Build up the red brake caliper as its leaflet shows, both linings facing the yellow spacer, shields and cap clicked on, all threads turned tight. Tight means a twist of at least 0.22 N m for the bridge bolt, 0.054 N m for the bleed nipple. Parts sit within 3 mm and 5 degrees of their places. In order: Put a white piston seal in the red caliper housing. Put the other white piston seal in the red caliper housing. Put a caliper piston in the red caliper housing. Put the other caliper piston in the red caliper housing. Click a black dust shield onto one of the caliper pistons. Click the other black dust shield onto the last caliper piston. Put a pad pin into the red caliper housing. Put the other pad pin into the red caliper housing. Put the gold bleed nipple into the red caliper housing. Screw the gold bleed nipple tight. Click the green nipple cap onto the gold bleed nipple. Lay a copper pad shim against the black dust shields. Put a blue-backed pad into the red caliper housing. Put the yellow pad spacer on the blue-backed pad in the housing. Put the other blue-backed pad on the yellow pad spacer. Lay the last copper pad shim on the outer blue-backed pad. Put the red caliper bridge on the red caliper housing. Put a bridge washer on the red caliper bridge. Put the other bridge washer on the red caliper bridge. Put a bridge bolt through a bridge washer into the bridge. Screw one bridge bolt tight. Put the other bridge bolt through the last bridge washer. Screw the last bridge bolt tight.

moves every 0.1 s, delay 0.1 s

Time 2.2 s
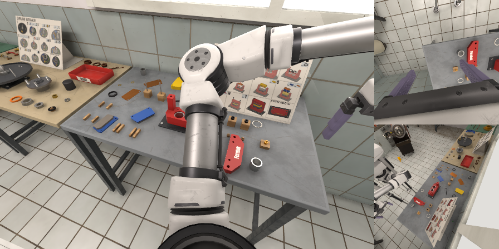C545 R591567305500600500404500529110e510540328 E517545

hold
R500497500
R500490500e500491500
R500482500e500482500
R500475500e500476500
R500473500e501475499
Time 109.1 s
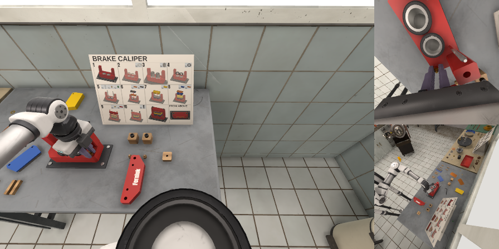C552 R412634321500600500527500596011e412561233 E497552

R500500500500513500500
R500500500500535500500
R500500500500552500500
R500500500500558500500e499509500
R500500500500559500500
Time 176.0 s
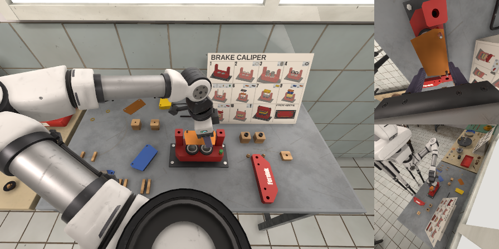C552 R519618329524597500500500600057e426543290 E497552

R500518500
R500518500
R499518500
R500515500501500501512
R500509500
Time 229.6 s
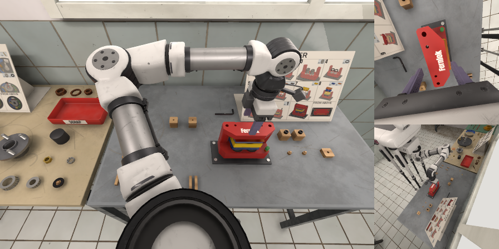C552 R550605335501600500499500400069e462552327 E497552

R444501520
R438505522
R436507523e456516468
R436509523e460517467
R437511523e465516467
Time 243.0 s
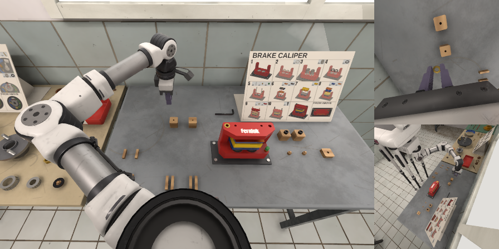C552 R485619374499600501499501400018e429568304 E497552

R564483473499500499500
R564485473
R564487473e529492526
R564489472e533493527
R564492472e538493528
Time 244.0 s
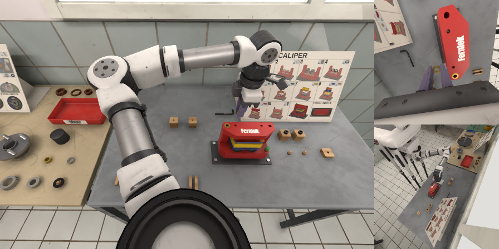C552 R550607346500600500499500400018e462557329 E497552

R550505478
R535510484
R518508492
hold
hold
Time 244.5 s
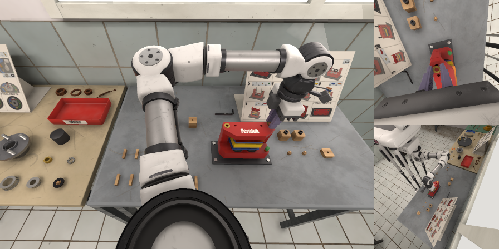C552 R572609336500600500499500400018e483556335 E497552

hold
hold
R501503501
R502505501
R502506500
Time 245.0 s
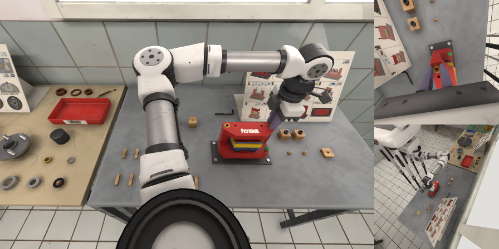C552 R573610337500600500499500400018e483556335 E497552

R501505500
hold
R500501500500500500512
hold
hold
hold
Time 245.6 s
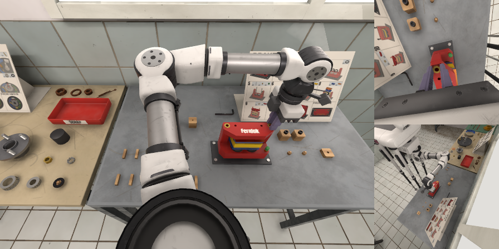C552 R573611337500600500499500400018e483557335 E497552

hold
hold
R499500500
R500492500
R501484501
R510482503500497500503
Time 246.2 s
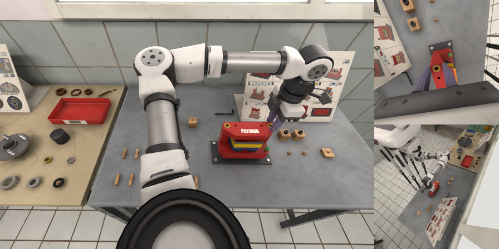C552 R573609337500600500499500400030e483556335 E497552

R521490506500493500503
R538506510500483500503
R551521514500473500500
R559530516500466500500
R560533517501463500500e560516500
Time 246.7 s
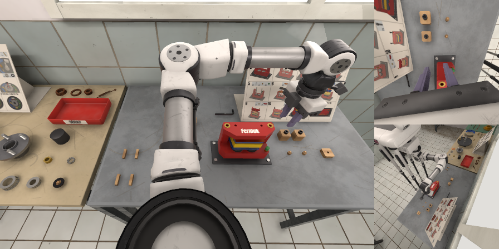C552 R590611341500600499527500404033e497555336 E497552

R560534517501463500500e561520496
R557535516501467500500
R547533513501478499500
R533530509501489499500
R516519505501496499500
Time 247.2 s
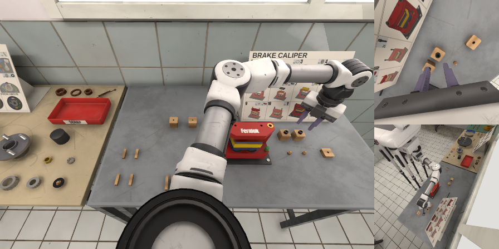C552 R616627349499600499571500430033e527564334 E497552

R506508502
hold
hold
R500511501500494500500
R500521501500489500500
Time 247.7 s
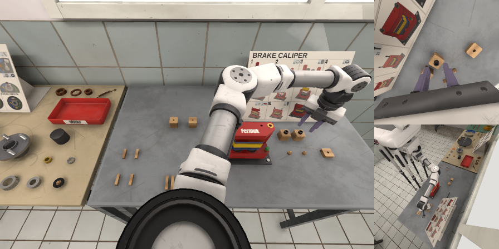C552 R619631350500600500573500431033e531567332 E497552

R500525500500490500500
R500519500
R499511499
R500504500
hold
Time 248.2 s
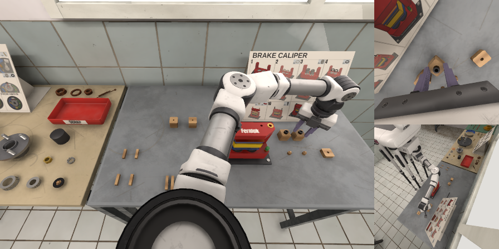C552 R619640350500600500580500440033e532571333 E497552

R500500500500500500467
hold
hold
hold
hold
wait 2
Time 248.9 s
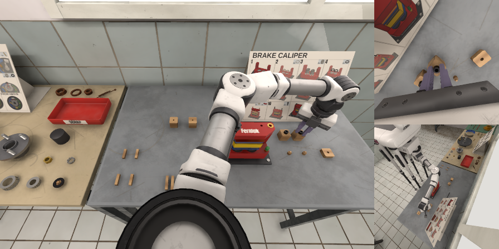C552 R619640350500600500580500440016e532571333 E497552

hold
R500491501
R500481501
R500473500
R498472498500499500500
R489468497500489500500
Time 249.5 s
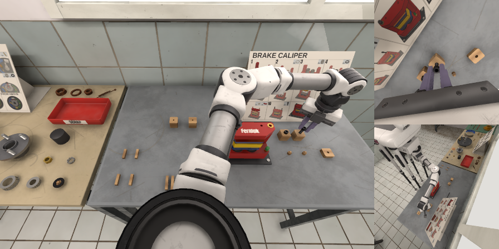C552 R619632350500600500580500440015e531568333 E497552

R479464494500477500500
R469460492500463500500
R464460490499454500500
R463462490499448500500
R462466490499447501500
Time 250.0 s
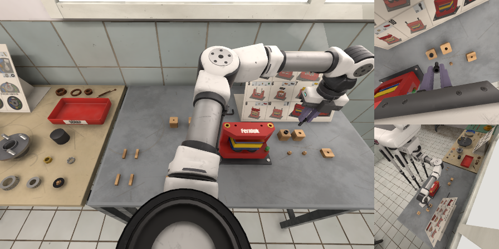C552 R606614346501600501600499491015e519556335 E497552

R461470489499447501500
R457474488499447500500e458478496
R451479486499448500500e451489497
R447485485499451500500e447491494
R454496487499465500500e455492492
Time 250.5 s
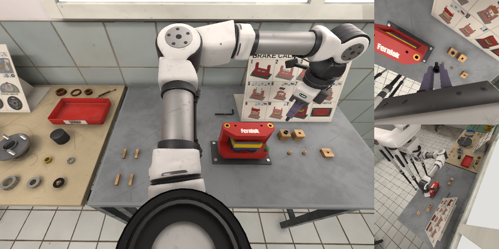C552 R584600340500600501567499574015e497544333 E497552

R466504491500480501500e468495493
R482506495499491501500
hold
hold
hold
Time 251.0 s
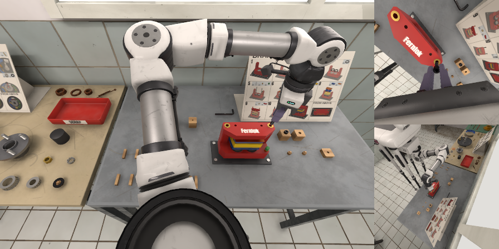C552 R572601337500600500545500589015e482542331 E497552

R500501500
R500503500
R500505500500500501500
R500506500
R500506500
R500506500500499500500
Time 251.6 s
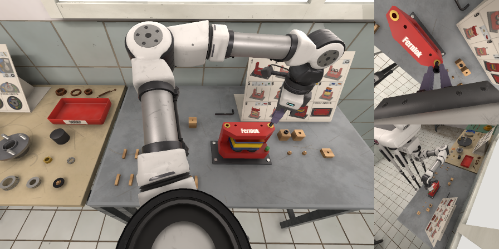C552 R572603337499600500545501589015e483543331 E497552

R500505500
R500505500
R500506500
R500506500
R500506500
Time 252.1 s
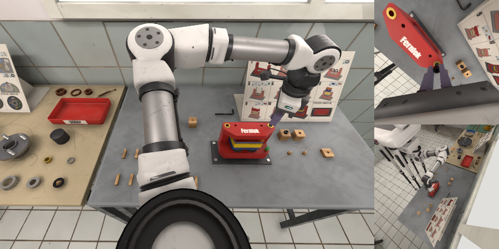C552 R572605337499600500544501590015e483544331 E497552

R500505500
R500505500
R500505500
R500506500
R500506500
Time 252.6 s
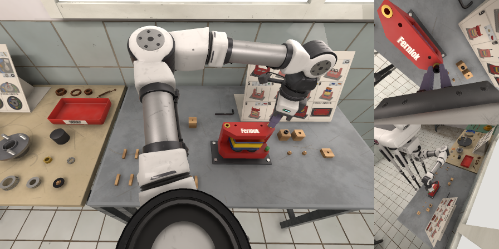C552 R572608337499600500544501590015e483545332 E497552

R500505500
hold
R500500500
hold
hold
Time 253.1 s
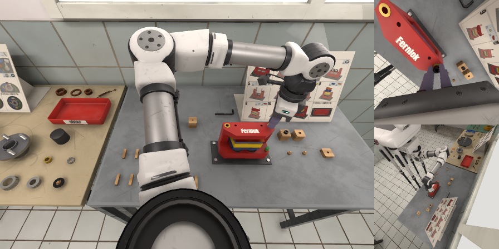C552 R572609336499600500544501590015e483545332 E497552

hold
hold
hold
hold
R500501500
R500503499
R499504499
R500500500
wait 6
R500501500
R500502500
R500503500
hold
hold
hold
hold
R500502500
R501502500
R501502499
R500503499
R499502499
hold
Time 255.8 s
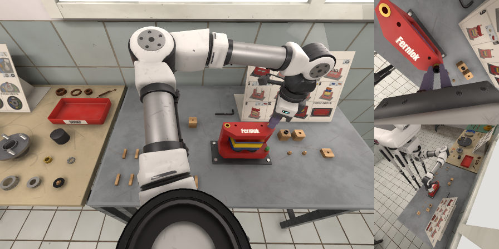C552 R572609337499600500544500590015e483545332 E497552

hold
R499503500
hold
R499502501
hold
R500503502
hold
R501503501
hold
R502502501
hold
R502503500
R502503499
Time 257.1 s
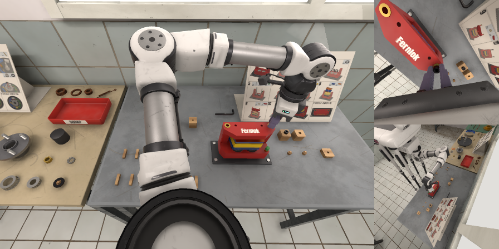C552 R573609337499600500544501590015e484545332 E497552

R502502499
R502502498
R501502497
hold
R500502497
hold
R499502497
R499502498
R499503499
R499502500
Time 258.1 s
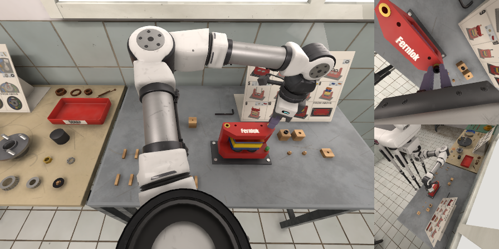C552 R572609336499600501544500590015e483545332 E497552

R499502501
R500503502
hold
hold
R500502502
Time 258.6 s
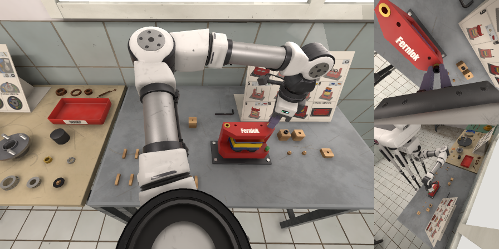C552 R572609337499600500545501590015e483545332 E497552

hold
R499503503
R499503504
R499502505
hold
R500501501500500500500
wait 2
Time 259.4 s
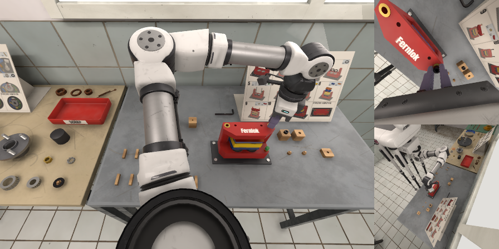C552 R572609337499600499545501589015e483545332 E497552

hold
hold
R500501501500524500500
R500502501501548500500
R500502501500561499500
R500502501500562499500
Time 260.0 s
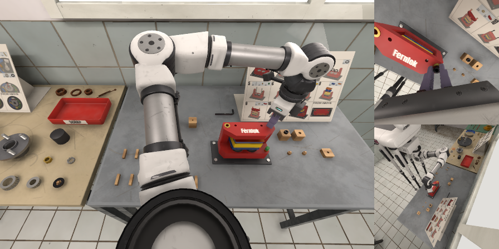C552 R572609337499600500577501563015e483547333 E497552

R500502501500562499500
R500502501500562499500e499517504
R500502501500562499500
R500502501500563499500
R500502501500563499500
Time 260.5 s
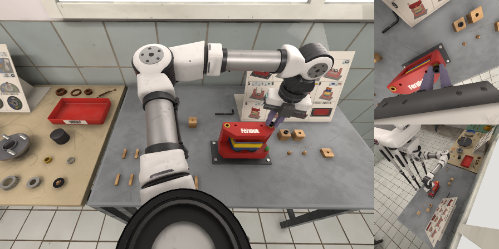C552 R572609337500600500592500461015e483555335 E497552

R500502500500562499500e500516503
R500502500500562499500
R500502500500562499500
R500502501500563500500
R500502501500563500500
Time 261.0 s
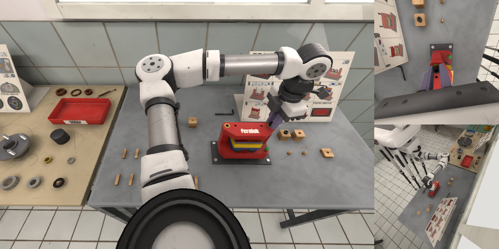C552 R573610337501600500509499400015e483561336 E497552

R499502501500562500500e502515502
R500502501500562499500
R500502501499562499500
R500502501500563500500e499491499
R500502501500563500500
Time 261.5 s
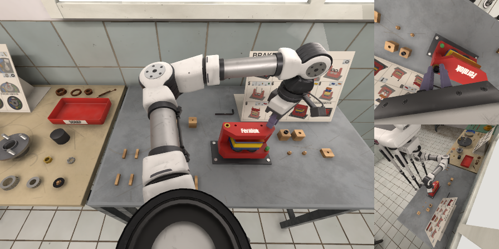C552 R573609337501600498416499446015e484567337 E497552

R500502501500562500500
R500502501500562499500
R500502501500562499500e501499500
R500502501500563499500e499492499
R500502501500563500500
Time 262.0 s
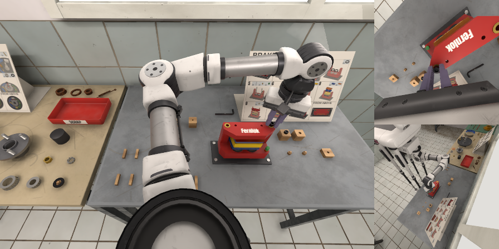C552 R572609337500600498408500540015e484565337 E497552

R500502501500562499500
R500502501500558499500
R500501501500538499500
R500501501500516500500
hold
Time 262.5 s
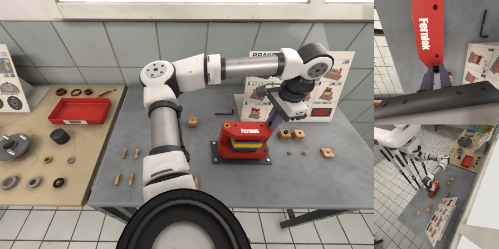C552 R572610337499600499483501599015e484566337 E497552

hold
R500501501500500500510
hold
hold
hold
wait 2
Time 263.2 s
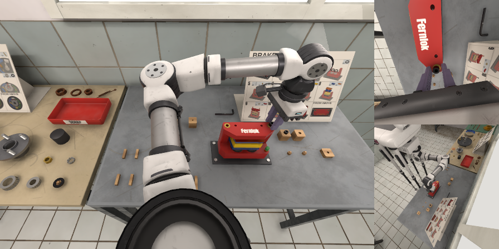C552 R572610337499600499484501599025e484566337 E497552

R500500499500496500500
R500500499500475500500
R500500500501452501500
R500500500501439501500
R500500500500437500500
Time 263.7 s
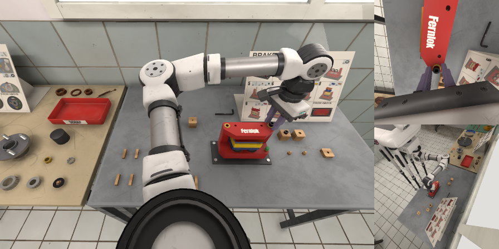C552 R572610337499600499453500588025e484565336 E497552

R500500500500436500500
R500500500500436500500
R501500500500436501500
R500500500500436500500
R500500500500436500500
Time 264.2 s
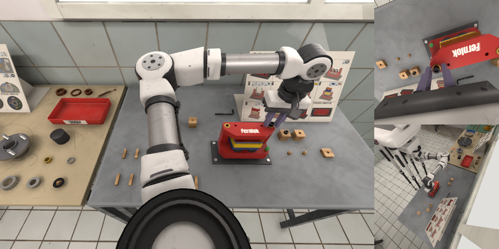C552 R572610337500600499400499497025e483559336 E497552

R499500500500436500500
R500500500500436500500
R500500500500436500500
R500500500500436501500
R500499500500436500500
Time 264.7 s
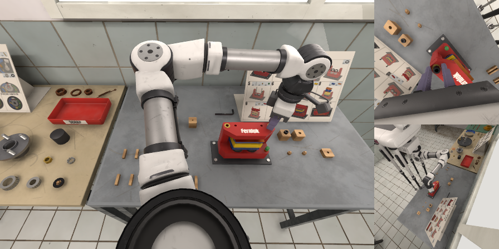C552 R572610337501600499460500408025e482552334 E497552

R500500500500436500500
R500500501500437500500
R500500500500437500500e501497499
R501500500500436500500e501503501
R500500500500436500500e501503501
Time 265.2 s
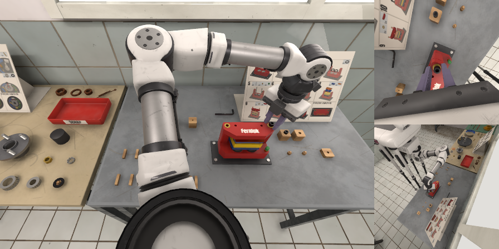C552 R572610337501600500565500424025e482545332 E497552

R500500501500436501500e502502501
R500500500500436501500
R500500500500440501475e500502501
R500499500500461500500e500508503
R500500500500484500500
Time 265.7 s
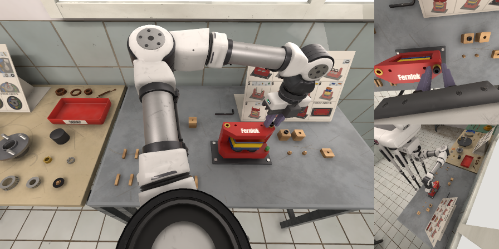C552 R572610337499600501597501524025e483545332 E497552

hold
hold
hold
R500500500500504500500
R500500500500525500500
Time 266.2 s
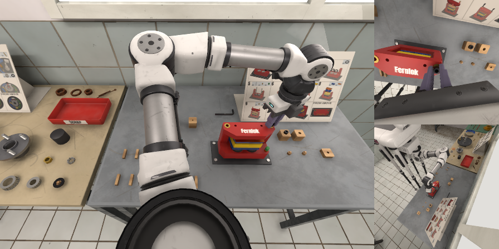C552 R572610337499600500593501537015e483547333 E497552

R500500500500548499500
R500500500500561499500
R500501500500564499500
R500501499500564500500
R500501499500564500500e499518504
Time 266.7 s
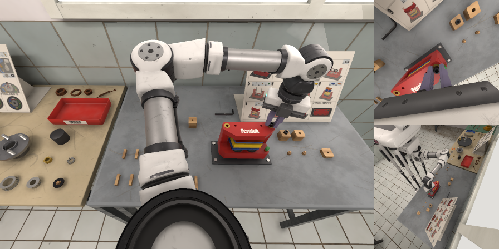C552 R572610337500600501587500451015e482552334 E497552

R500501500499564500500
R499501500499564499500
R499501500499563499500
R499501500500563499500
R499501500500564500500
